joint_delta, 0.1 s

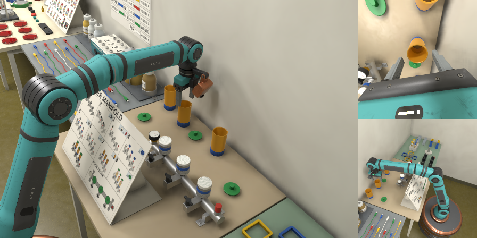R joints 36 20 76 0 84 84, 706 -467 129, 0 0 -100, 87 -50 0, 74. Base. Camera -437 -614 901, 79 12 -61, 19 -98 5

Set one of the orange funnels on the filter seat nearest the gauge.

R500501519500480500500 B500500500
